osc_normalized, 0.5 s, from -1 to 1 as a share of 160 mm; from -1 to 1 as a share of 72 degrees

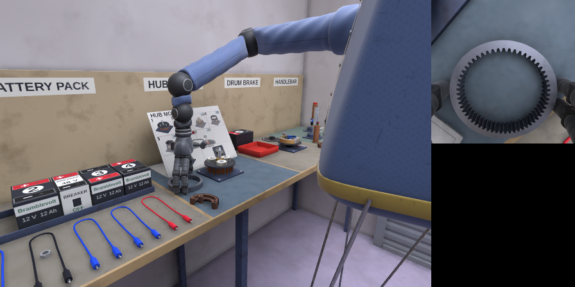R 674 -50 22, 0 0 -100, -50 87 0, 137, tips 0 -81 177, 15 78 178, -15 78 178. Base. Camera 89 565 386, 56 -79 -25, -82 -58 -2

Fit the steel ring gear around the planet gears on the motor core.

[0.003, 0.000, -0.004, 0.000, 0.000, 0.000, -0.49, 0.000, 0.223, 0.016, 0.000, -0.175, 0.015, 0.000, -0.172, 0.015, 0.000, 0.000, 0.000]
